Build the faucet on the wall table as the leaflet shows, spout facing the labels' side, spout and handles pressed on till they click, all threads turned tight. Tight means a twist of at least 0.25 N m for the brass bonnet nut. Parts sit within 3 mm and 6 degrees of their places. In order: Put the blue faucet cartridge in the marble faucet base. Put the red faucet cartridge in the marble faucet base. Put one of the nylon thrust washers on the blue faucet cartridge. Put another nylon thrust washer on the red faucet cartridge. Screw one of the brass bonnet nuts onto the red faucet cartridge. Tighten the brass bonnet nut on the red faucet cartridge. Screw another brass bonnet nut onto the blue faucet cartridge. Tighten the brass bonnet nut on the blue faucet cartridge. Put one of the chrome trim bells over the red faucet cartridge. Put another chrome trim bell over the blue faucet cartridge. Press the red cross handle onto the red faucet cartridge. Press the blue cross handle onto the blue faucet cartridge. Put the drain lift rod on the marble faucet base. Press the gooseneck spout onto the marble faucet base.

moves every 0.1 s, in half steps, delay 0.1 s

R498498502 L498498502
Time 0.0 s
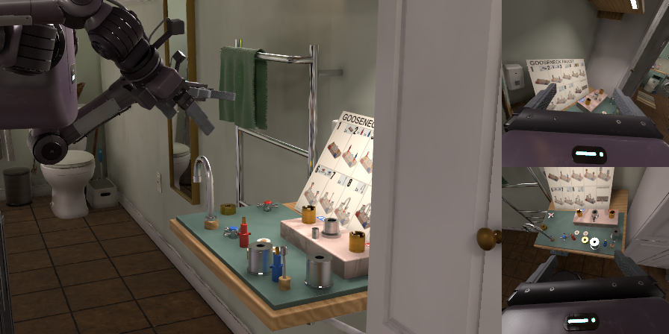C514 R474546532547573549563511423110e367497479 L484549654586507449451483414110e364583672

R498492502 L498494502
R498478502e500482500 L498480502e502482500
R498464502e500464500 L498462502e500464500
R496456501e500456500 L496454501e500456500
R496456501e502458500 L496458501e500458500
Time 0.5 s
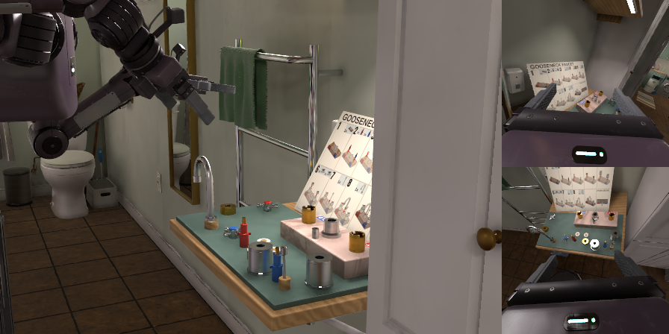C514 R474541532547573549562511423110e367493479 L484543654586507449451483414110e364579672

R497466504e502462498 L498468502e496462497
R497482504e502478498 L498484502e498478498
R498496502
hold
hold
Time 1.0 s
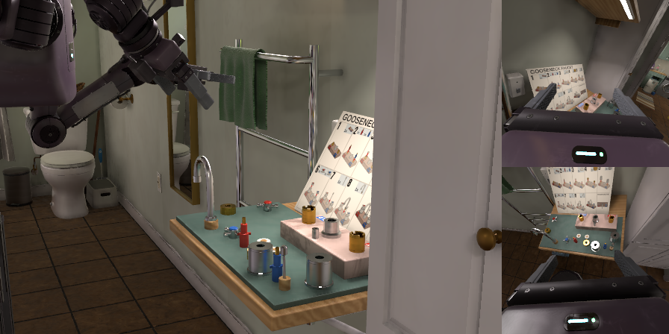C514 R474535532547573549563511423110e367486479 L484538654586507449451483414110e363572672

hold
hold
B501496502
B503488506
B506477512
B509468517
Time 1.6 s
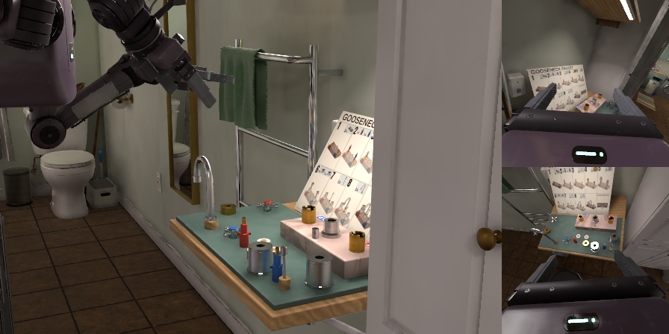C514 R476535532547573549564511424110e369486477 L484538653587507450452483414110e364572670

B512459520
B513453523
B515448527
B516446528
B516445528
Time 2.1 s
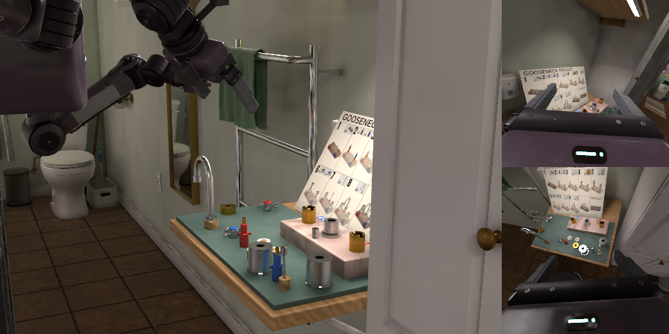C514 R494535517542573554570511430110e390486456 L492538639591507458460483410110e369572648

B515447528
B514450526
B513454524
B511460520
B509469516
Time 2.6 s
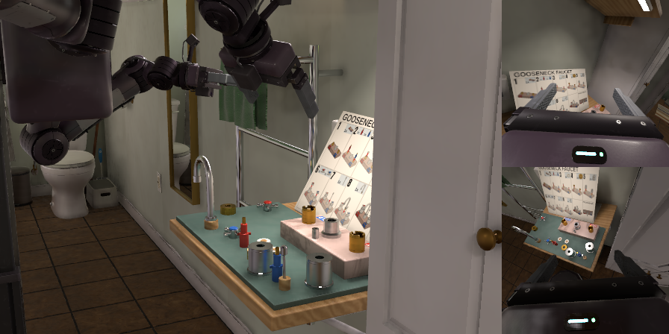C514 R516535504536573558577512437110e419486432 L501538625594507468469483406110e378572621

B506478511
B503488507
hold
hold
hold
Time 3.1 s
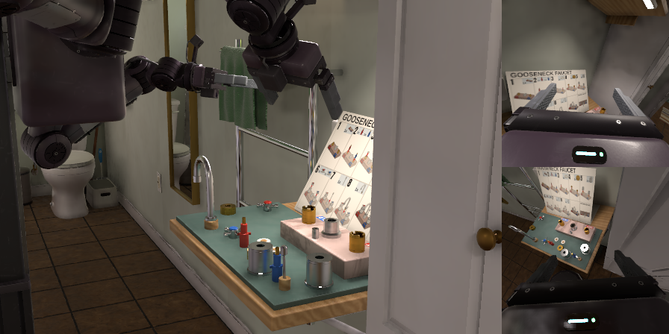C514 R522535501534573559579511439110e430486424 L503538621595507471472483405110e382572611

hold
hold
hold
hold
hold
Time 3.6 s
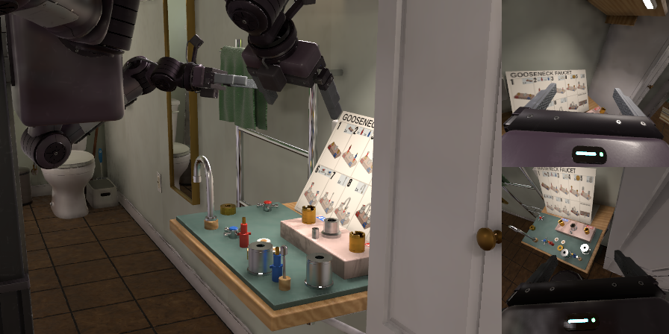C514 R522535501535573559579512439110e430486424 L504538621595507471472483405110e382572612

hold
L499514484504506503496
L504532460509514506487
L508550438514520509500
L510564420520526512478
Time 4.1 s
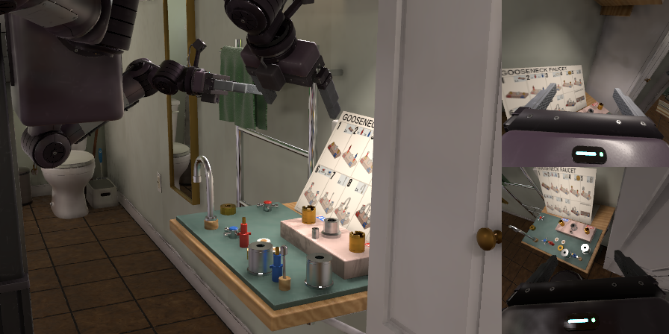C514 R522535501535573559579511439110e430486424 L504543615593512464466487407110e382572613

L509570408522532515500e522500523
L509576406521534517476e532502521
L509578406523532517500e540502523
L507578405523532515490e547502520
L507576407523534515500e556502516
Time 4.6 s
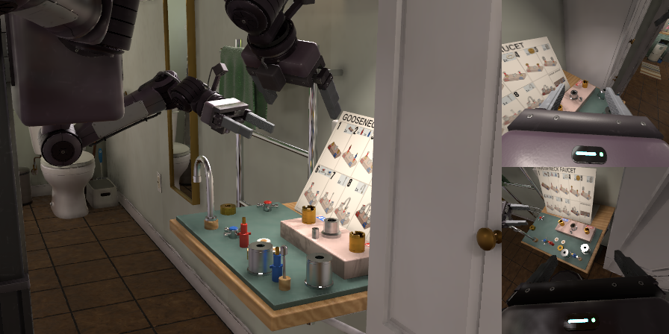C514 R522535501535573559579511439110e430486424 L508564589575534444441498420071e388572618

L507576407523534517491e565500511
L509576408523532517500e570494516
L508576410523532515490e577488524
L506576411522532515500e584486511
L505576413522532515492e593480507
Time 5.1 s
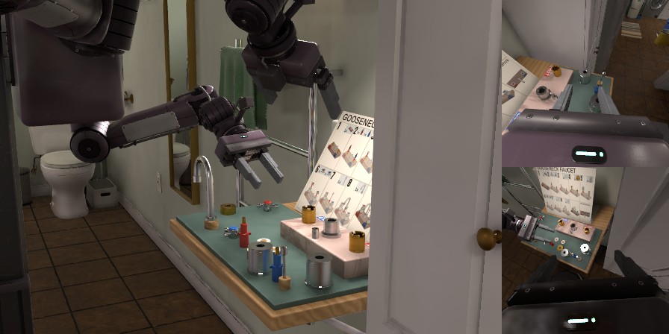C514 R522535501535573559579511439110e430486424 L511586563548557434418503443049e406571622

L505570417522530515500e595478495
L505562427520528514496
L503546444514522509500e570478479
L501530465509514506500e550476494
L497512485505506503500e528486502
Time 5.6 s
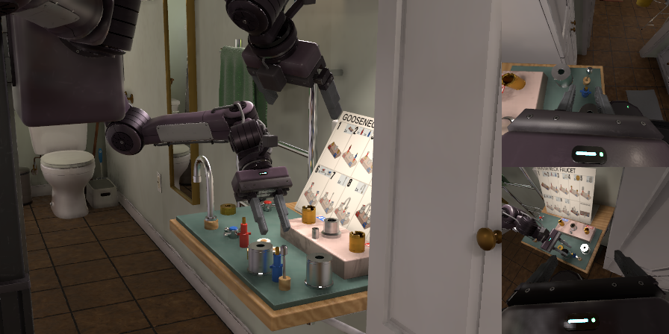C514 R522535501535573559579511439110e430486424 L513603543524573436406501466037e429565620

R495498503 L496500497e510496500
hold
hold
hold
hold
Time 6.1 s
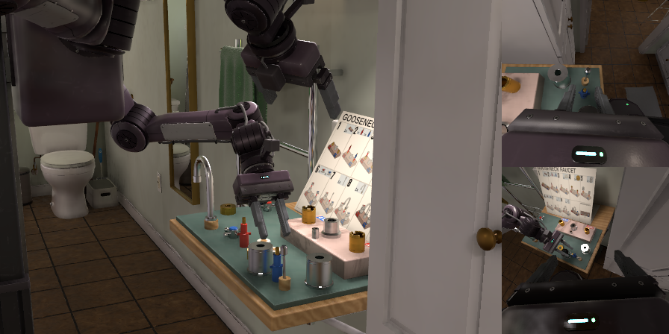C514 R522535501535573559579511439110e430486424 L513604542522574437405500467037e432564620

L498498502
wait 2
L496514497
L499532494
L500538492
L500536492
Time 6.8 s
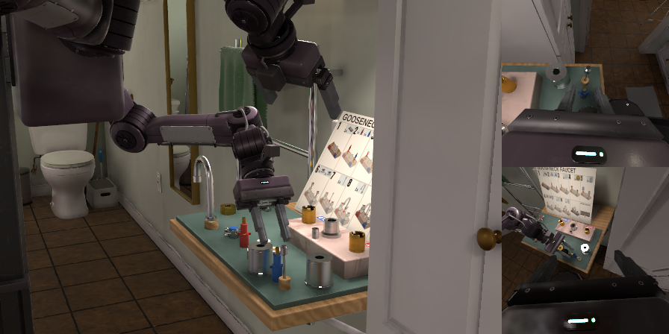C514 R522535501535573559579511439110e430486424 L513608541522574437405500467037e432564619

L499532494
L499526494498500500500e509492506
L498514498e511490508
Le505496503
hold
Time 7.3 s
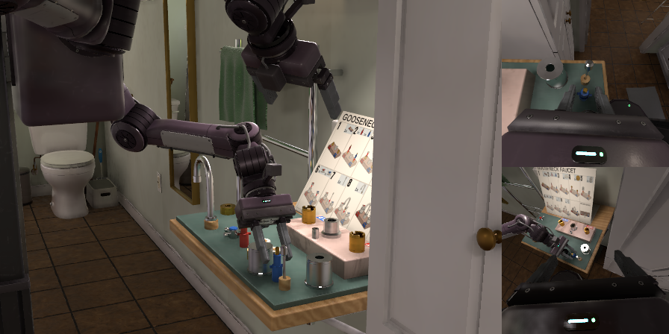C514 R522535501535573559579511439110e430486424 L514616539522574436405500467037e433563619

L498498500500500500463
hold
hold
hold
hold
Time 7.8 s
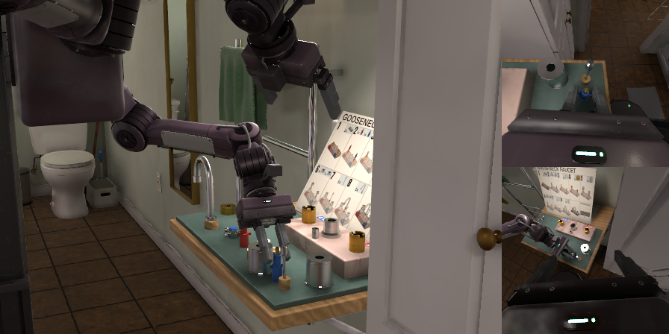C514 R522535501535573559579511439110e430486424 L514616539522574436405500467020e433563619

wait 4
L496498501
hold
hold
hold
L496476501
L497452504
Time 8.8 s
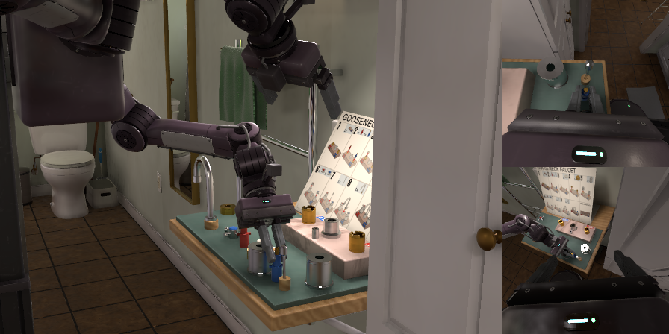C514 R522535501535573559579511439110e430486424 L514615539522574436405499467013e433563620

L501430506500496500500
L502420511500490500500
L510436529500476500500
L521460549500460500500e469512514
L524478562500448500500e454518513
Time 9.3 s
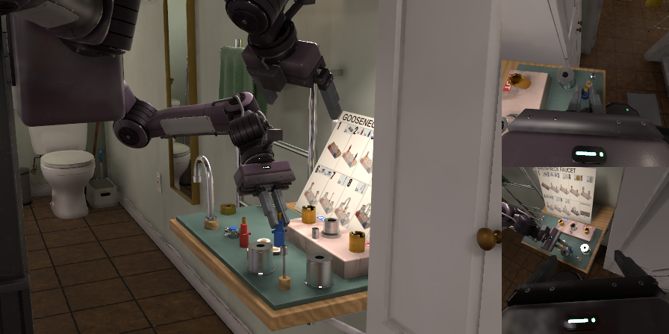C514 R522535501535573559579512439110e430486424 L516598544530574440411500454013e433562623

L527484569500444498500e452516513
L528486571500442498500
L526488571500442500500
L526488571500442500500
L524488570500442498500
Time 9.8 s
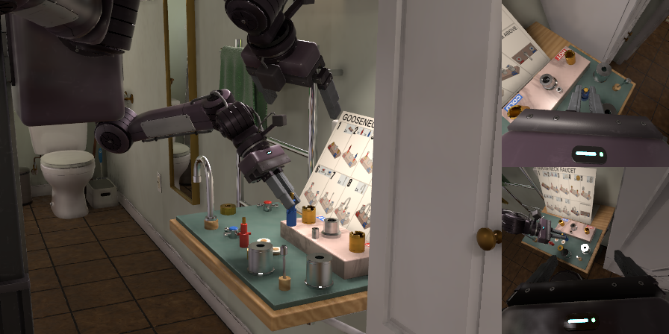C514 R522535501535573559579511439110e430486424 L524594563557574465448500415013e421566627

L522488572500442498500e484502509
L522486574500444498500e496496511
L522486574500442498500e511488518
L522486574500442498500e524482523
L520488573500444500500e536476524
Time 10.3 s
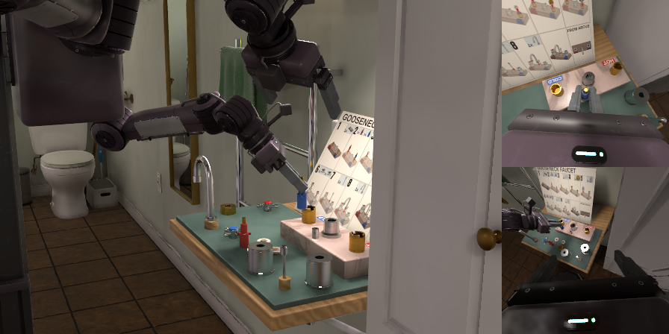C514 R522535501535573559579511439110e430486424 L531591583568574500501499400013e418565630

L518488573500444500500e543472521
L515494564502448500500e542474515
L510502553502458500500
L504514531500474498500
L499524514500490498500
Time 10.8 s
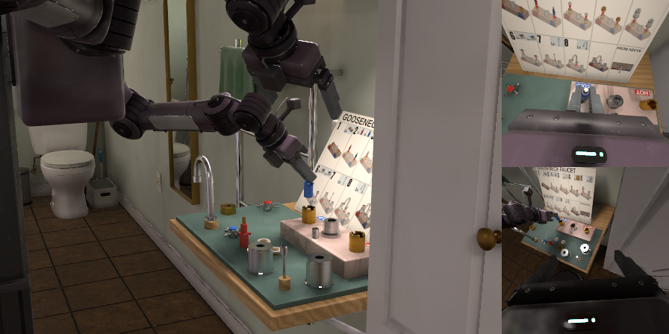C514 R522535501535573559579511439110e430486424 L536590600560574531546500411013e428559635

L499516506500498500500
L498504502
hold
hold
hold
L498502500
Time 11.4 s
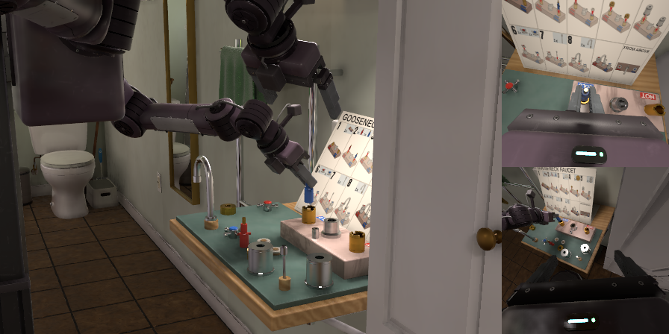C514 R522535501535573559579511439110e430486424 L536594601559574532548500412013e429558636

L496506499
L496508499
L498508502
L498508502
L498508502
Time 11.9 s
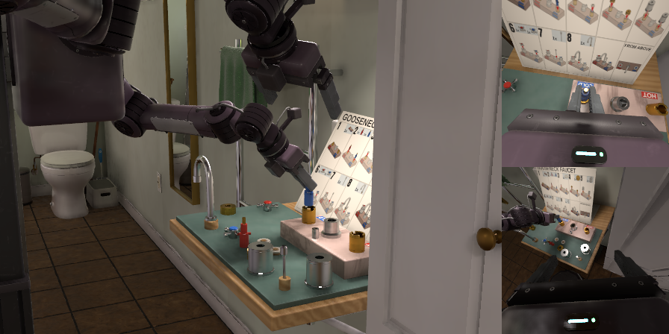C514 R522535501535573559579511439110e430486424 L536596601559574532548500412013e429558636

L498508502
L496508501
L496508501
L496508499
L498508500
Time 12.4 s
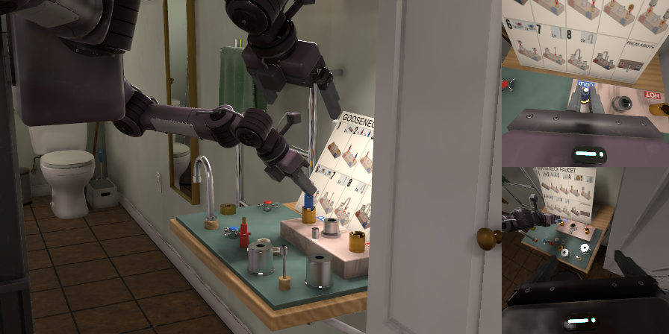C514 R522535501535573559579511439110e430486424 L536598601560574532548500412013e429558636

L498510500
L496510499
L496510501
L496508501
L496508501
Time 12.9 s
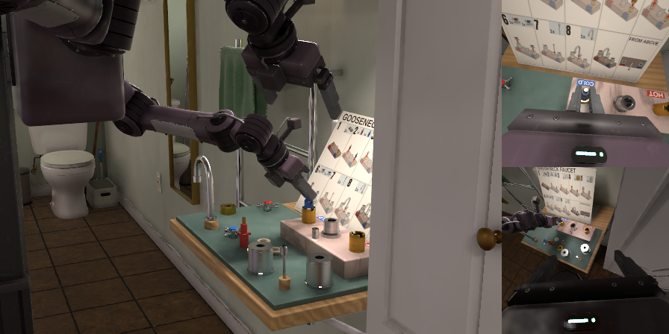C514 R522535501535573559579511439110e430486424 L536602601560574532548500412013e429557636

L496508499
L496508499
L496508499
L496508501
L496504501
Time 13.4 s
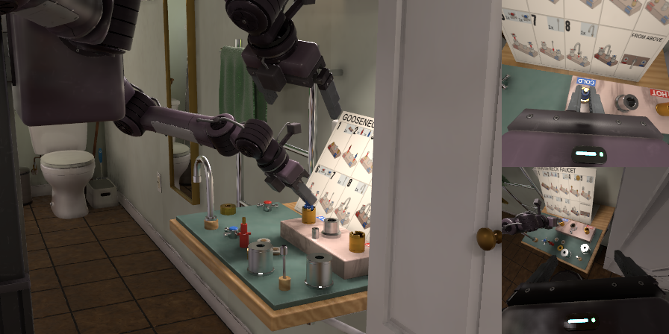C514 R522535501535573559579511439110e430486424 L536604601560573532548500412013e429557636

hold
hold
L496500499500500500512
hold
hold
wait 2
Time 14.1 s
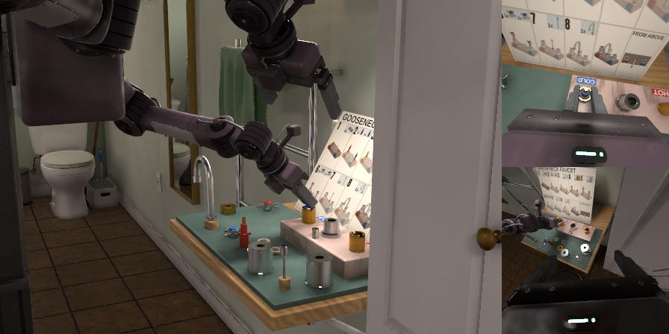C514 R522535501535573559579511439110e430486424 L536605601560574532548500412025e430557636

hold
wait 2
R492512519500494500496 L498478502
R486528538498488498489 L498454502
R480544559498482498500 L497434505
R476558577498476498480 L495426515
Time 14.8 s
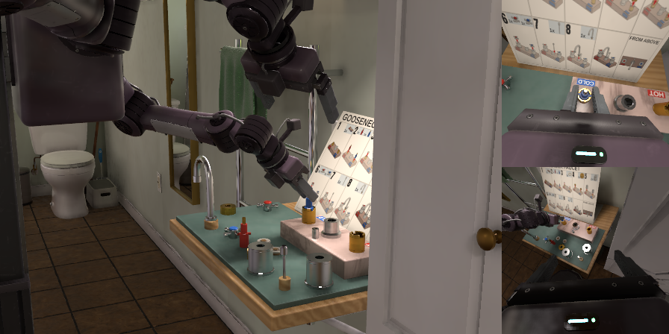C514 R521538505532573560581511443110e433486424 L536600601560573532548500412025e429557636

R474566587499472496500e593528494 L484448548500504502500
R471568592499470496483 L475478585500506502500
R469568594497468495500 L469496604500506500500e425522509
R469570592496470497491 L468498608500506500500e427522499
R469570590498470498500 L468500606502506500500e436520491
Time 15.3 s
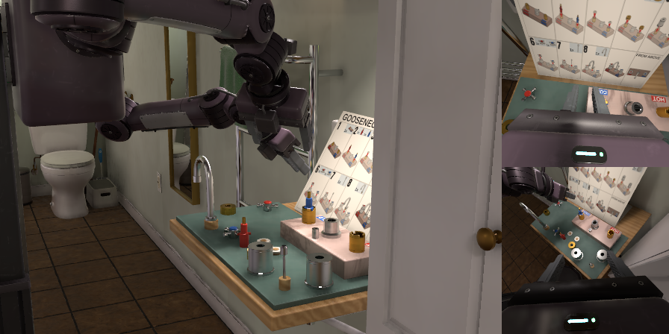C514 R514559531515574566595507470075e465494425 L531589620560574529544500410025e412563638

R471570590499470496492 L468500606502506500500e446518485
R472570588497470495500 L468500606500506500500e457514481
R470570588497470495491 L467498603500506500500e471510484
R469572590499470496500 L468500598500506500500
R472570588499470496491 L472500588500504502500
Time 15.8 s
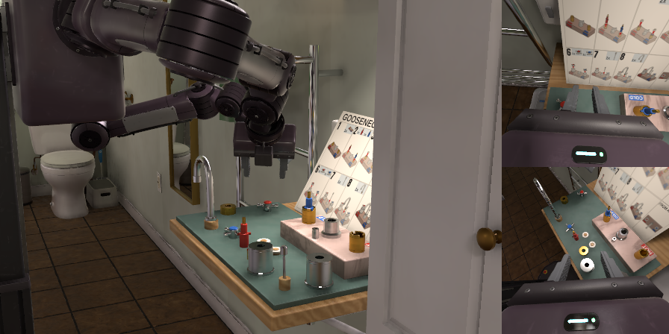C514 R507577553500575566600504496056e489507437 L523589646562574526538500408025e402566634

R472570588497470495500 L478498567500502502500
R472570586496470497493 L485498544500502500500
R473566580498472498500e547548599 L492498521
R475556571499476496497
R481542553499482496500
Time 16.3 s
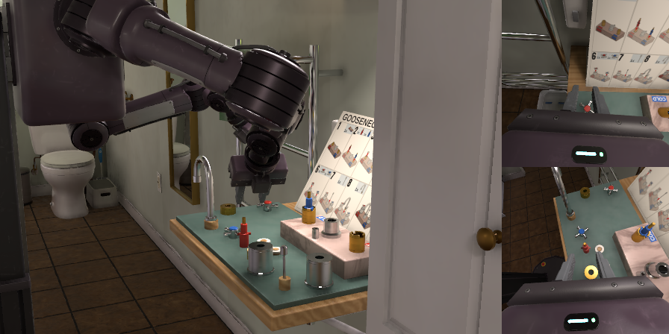C514 R500598578483576562597501525040e506524462 L518590662562575524536500407025e400566635

R487528534500488498500
R493512515500494500500
R498502502
hold
hold
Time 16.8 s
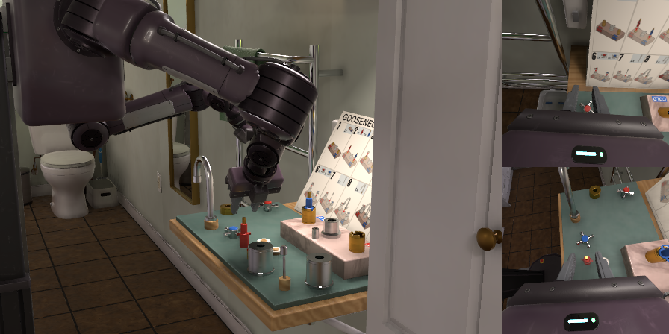C514 R497605587478577560594500535037e510529474 L518590662562575524536500407025e400566635

hold
hold
hold
R496498497 L500498498
hold
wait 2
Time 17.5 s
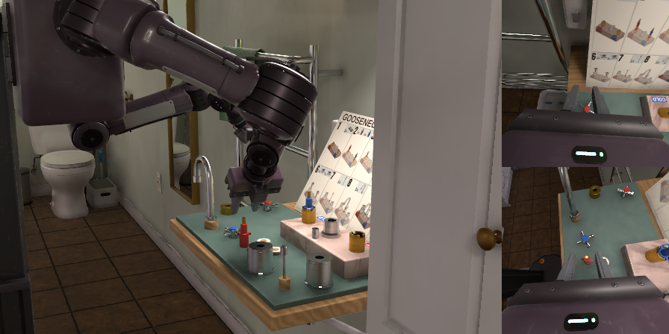C514 R497604587478577560594500534037e510529473 L519590662562575524536500407025e401566635

R498516502
R497532505
R497538505
R499536506
R497532505
